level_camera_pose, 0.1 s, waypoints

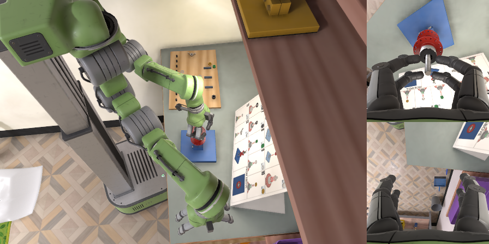R 21 800 165, 0 100 0, 98 0 20, 126, tips 18 -74 147, 18 74 147, -18 74 147, -18 -74 147. L 30 910 524, 16 98 -9, 49 0 87, 26, tips 18 21 131, 18 -20 131, -18 -15 129, -18 16 129. Base. Camera 1062, -4 85 53, 100 5 0
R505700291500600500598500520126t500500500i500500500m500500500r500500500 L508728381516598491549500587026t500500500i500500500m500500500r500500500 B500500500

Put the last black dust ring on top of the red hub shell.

R505700291499600500598501520126 L508728381516598491549500587027t500502500i500499500m500499500
